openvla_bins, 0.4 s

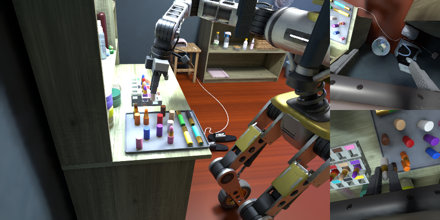R -42 -77 783, -22 84 49, 16 53 -83, 15. L 135 -89 271, -5 84 53, 33 52 -79, 110. Base. Camera 469, 5 -85 -53

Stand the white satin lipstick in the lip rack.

124 88 182 128 128 128 22 128 128 128 128 128 128 255 128 128 128
